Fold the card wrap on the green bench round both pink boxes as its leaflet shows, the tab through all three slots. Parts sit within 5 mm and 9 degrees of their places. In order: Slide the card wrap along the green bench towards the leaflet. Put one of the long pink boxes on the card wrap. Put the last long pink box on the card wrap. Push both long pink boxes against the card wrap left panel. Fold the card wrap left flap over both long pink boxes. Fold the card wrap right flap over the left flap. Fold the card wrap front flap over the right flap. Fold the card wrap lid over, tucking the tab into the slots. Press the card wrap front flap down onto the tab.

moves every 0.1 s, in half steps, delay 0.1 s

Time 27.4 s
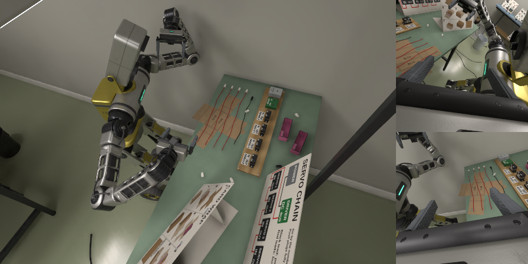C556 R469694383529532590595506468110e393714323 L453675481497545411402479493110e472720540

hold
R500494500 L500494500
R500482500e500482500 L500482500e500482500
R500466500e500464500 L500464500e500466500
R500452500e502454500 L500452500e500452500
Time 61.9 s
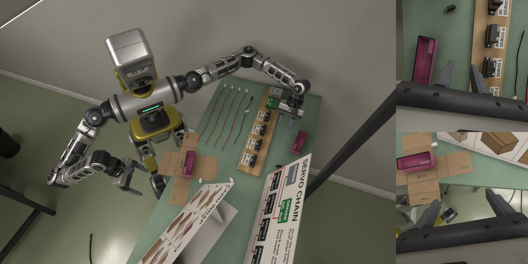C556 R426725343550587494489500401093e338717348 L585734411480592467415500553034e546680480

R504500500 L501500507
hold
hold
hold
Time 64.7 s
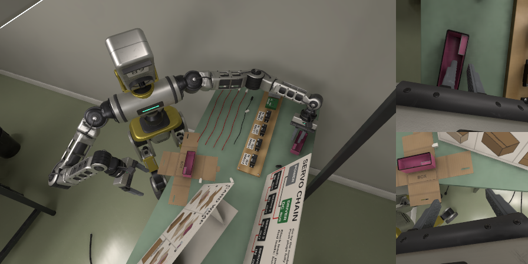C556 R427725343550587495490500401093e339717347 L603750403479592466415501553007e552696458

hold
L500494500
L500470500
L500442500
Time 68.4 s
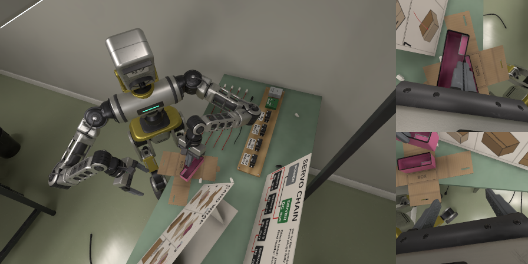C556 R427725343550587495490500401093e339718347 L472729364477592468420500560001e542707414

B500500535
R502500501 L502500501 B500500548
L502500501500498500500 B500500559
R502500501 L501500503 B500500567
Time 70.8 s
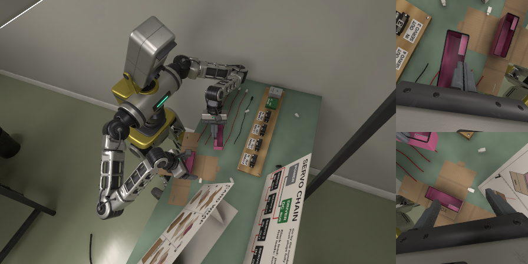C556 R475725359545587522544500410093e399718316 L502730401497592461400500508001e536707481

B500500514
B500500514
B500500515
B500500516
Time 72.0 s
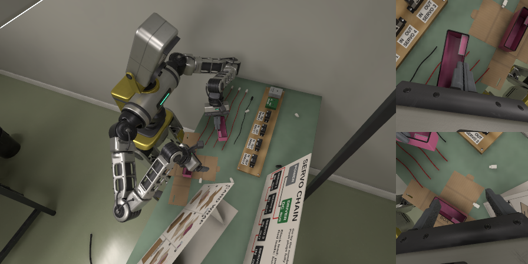C556 R486725367541587528556500417093e416718314 L507730413503592461400500493001e529707496

B500500518
B500500518
B500500517
B500500517
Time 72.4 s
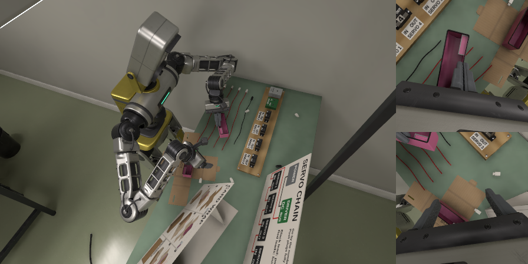C556 R490725371540587530561500421093e423718314 L508730417505592461401500488001e525707502

B500500516
B500500516
B500500515
B500500514
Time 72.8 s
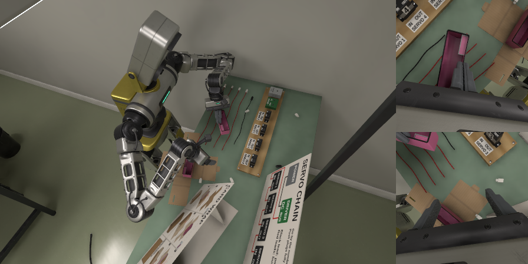C556 R493725374538587532565500424093e429718314 L509730421507592461401500483001e522707507

B500500513
B500500512
B500500511
B500500510
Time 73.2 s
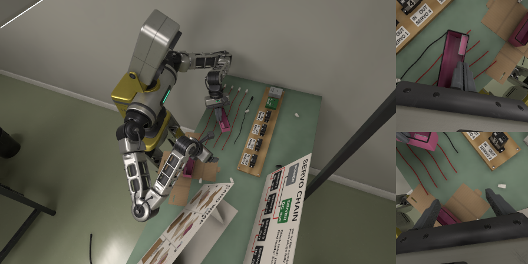C556 R495725377537587534568500426093e434718314 L509730425508592462402500479001e519707511

B500500509
B500500508
B500500507
B500500506
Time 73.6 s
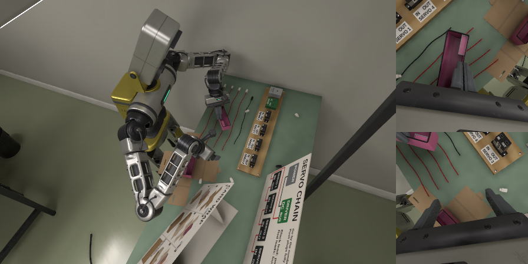C556 R497725379536587535570500428093e437718315 L510730427509592462403500477001e517707513

B500500504
B500500503
hold
B496500497
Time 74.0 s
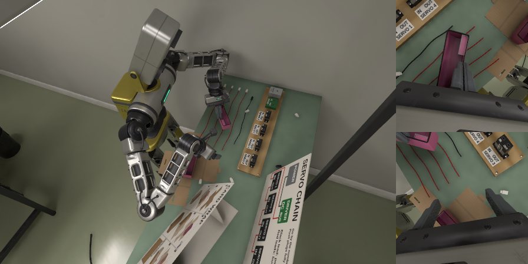C556 R498725380536587535571500429093e439718315 L510730428510592462403500475001e516707515

B485500488
B470501476
R494498500 L496496499499502498500 B456501464
B446502456
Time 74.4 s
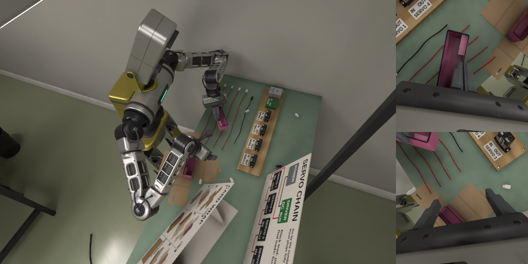C556 R491726379536587534568500427093e429718316 L504730427508592462402500479001e513707513

B442502453
L498500501 B443503454
B449502458
B459502466
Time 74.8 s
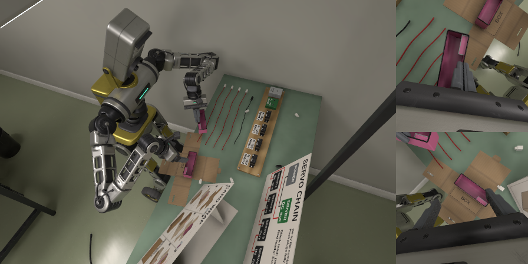C556 R459725378541586529558500418093e390717324 L479729424504592461400501493001e500707508

B473501478
B489500491
R504502500 L504502500
hold
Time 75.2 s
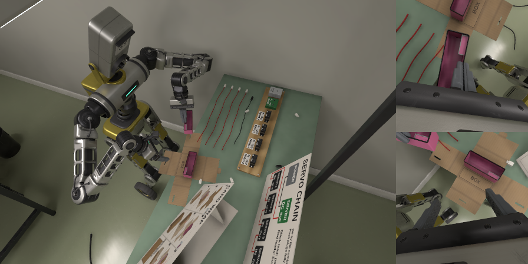C556 R442725380543586526552500414093e370717331 L465729424501592460400501500001e493707506

hold
hold
hold
hold
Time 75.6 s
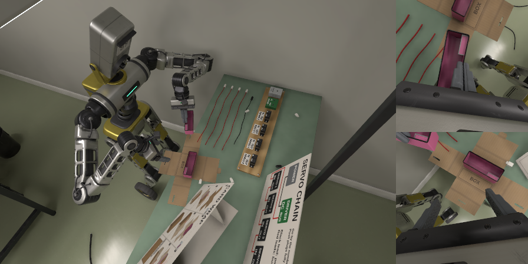C556 R443725380543587526552500414093e371718331 L466729424501592460400501500001e493707506

E494508
E479530
E462557
E452571
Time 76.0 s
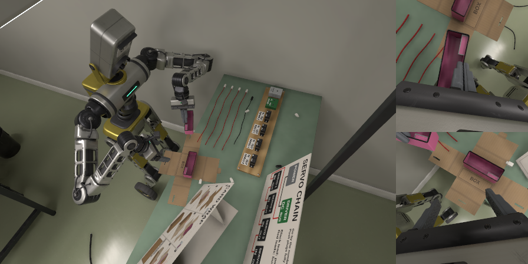C556 R443725380543587526552500414093e371718331 L466730424501592461400501500001e493707507

E458563
hold
hold
hold
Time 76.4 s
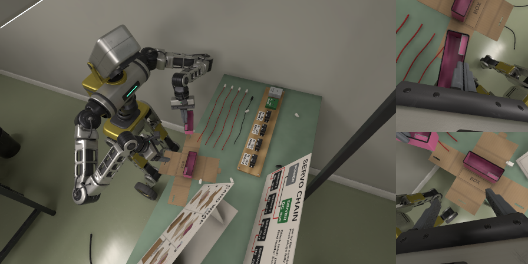C556 R443726380543587526552500414093e370718331 L466730424501592461400501500001e493707507

hold
hold
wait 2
R501502483502492499508 L492504472500504500500
R504504465502482499500 L486508444500508500500
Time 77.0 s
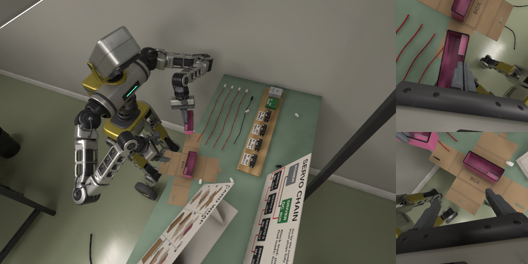C556 R443725380543586526552500415093e370718331 L466730424501592460400501500001e493707507

R504508446503472497500 L478512416500510500500
R505508438503466497500 L475512403500512500500
R504508434503464497500 L473514397500514500500
R505508432503464497500 L473514394500514500500
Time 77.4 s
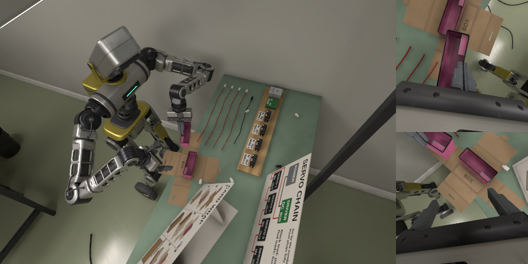C556 R444727368537585537569501428101e364716330 L461732405497592461400500508001e493708489

R507510434503464497500 L473514394500514500500
R505510435503464497500 L473516397498514501500
R504510434503464497500 L479530420497510500500
R504508434503464497500 L487544445497506500500
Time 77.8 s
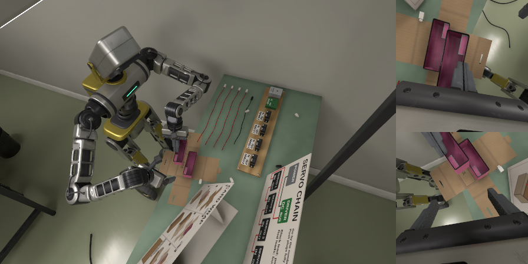C556 R445729354528583548586501449101e365715330 L456736383493592462402500518001e489708469

R505508432503464497500e531476490 L495550473
R505508435503466497500e530462485 L498548491
R503506445502472499500e528466489 L500530500
R502504459500478497500e523474493 L498512501500500500500
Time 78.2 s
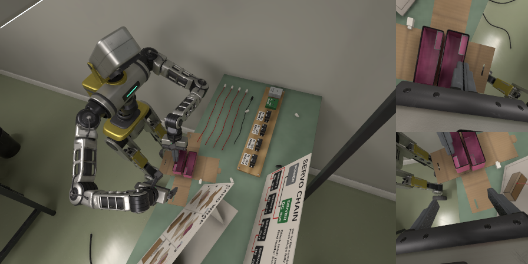C556 R446730340516581556596501472101e372711328 L455746378492592462402500520001e485712464

R502502477 L500500500
R499502493500496500500
hold
R500500500
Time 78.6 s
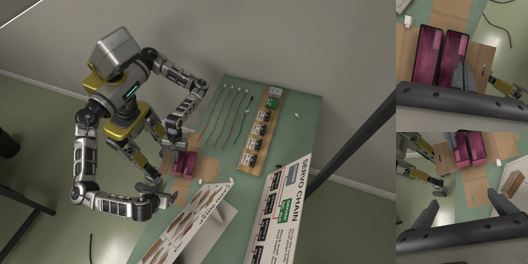C556 R446731336512581558598500480101e375708327 L454747378492592462402500520001e485713465

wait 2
R503500500 L503498500
hold
R502500499 L502498499
hold
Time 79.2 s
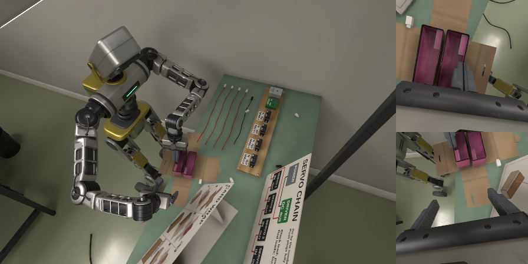C556 R447731336512581558598500480101e375708327 L455746378492592462402500520001e485713465

hold
hold
L504508499
L509516498
L509518498
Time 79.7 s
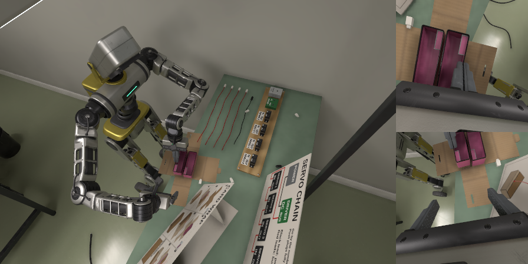C556 R447731336512581558598500480101e375708327 L455747378492592462402500520001e485713465

L506514498500502500530
hold
hold
hold
